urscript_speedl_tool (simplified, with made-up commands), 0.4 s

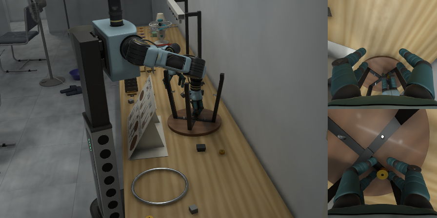R 117 979 1858, -8 100 -5, -48 1 88, 19, tips 19 -18 131, 19 17 130, -19 20 131, -19 -20 131. L 15 881 2004, 0 100 0, 89 0 46, 70, tips 18 43 131, 19 -43 131, -19 -43 131, -19 43 131. Base. Camera 1025, -2 46 89, 100 5 0

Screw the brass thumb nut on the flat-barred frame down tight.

right: speedl(in_tool([-0.014, -0.033, -0.002, 0.20, -0.02, -2.12]), a=5)
right: rq_move(203)
right: set_thumb([0.000, 0.000, 0.000])
right: set_index([0.000, 0.000, 0.000])
right: set_middle([0.000, 0.000, 0.000])
right: set_ring([0.000, 0.000, 0.000])
left: speedl(in_tool([0.000, 0.000, 0.000, 0.00, 0.00, 0.00]), a=5)
left: rq_move(95)
left: set_thumb([0.000, 0.000, 0.000])
left: set_index([0.000, 0.000, 0.000])
left: set_middle([0.000, 0.000, 0.000])
left: set_ring([0.000, 0.000, 0.000])
set_base([0.000, 0.000, 0.000])
